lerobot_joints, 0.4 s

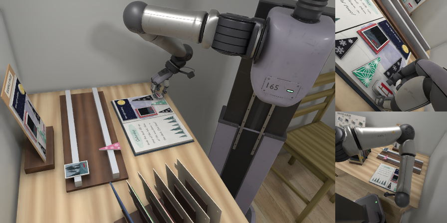R joints 103 89 -64 118 -61 92 11, -84 -396 24, 0 0 -100, 68 -73 0, 12, tips 13 21 105, 13 55 106, 6 36 62, -8 34 55. Torso joints 836. Base. Camera 764 -127 623, -77 -20 -61, -33 94 11
{"j1.pos": 103.2, "j2.pos": 88.6, "j3.pos": -64.0, "j4.pos": 118.4, "j5.pos": -60.7, "j6.pos": 92.4, "j7.pos": 11.4, "grip.pos": 15, "thumb_x.pos": 12.5, "thumb_y.pos": 21.4, "thumb_z.pos": 104.9, "index_x.pos": 12.8, "index_y.pos": 55.3, "index_z.pos": 105.7, "middle_x.pos": 5.6, "middle_y.pos": 36.2, "middle_z.pos": 61.6, "ring_x.pos": -8.4, "ring_y.pos": 33.7, "ring_z.pos": 54.6, "t1.pos": 835.7, "forward.pos": 0.0, "left.pos": 0.0, "turn_left.pos": 0.0}

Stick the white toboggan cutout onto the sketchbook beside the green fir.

{"j1.pos": 103.2, "j2.pos": 88.6, "j3.pos": -64.1, "j4.pos": 118.4, "j5.pos": -60.7, "j6.pos": 92.3, "j7.pos": 11.4, "grip.pos": 14, "thumb_x.pos": 12.5, "thumb_y.pos": 22.4, "thumb_z.pos": 104.9, "index_x.pos": 12.7, "index_y.pos": 56.1, "index_z.pos": 105.8, "middle_x.pos": 5.6, "middle_y.pos": 36.2, "middle_z.pos": 61.7, "ring_x.pos": -8.4, "ring_y.pos": 33.7, "ring_z.pos": 54.3, "t1.pos": 835.7, "forward.pos": 0.0, "left.pos": 0.0, "turn_left.pos": 0.0}
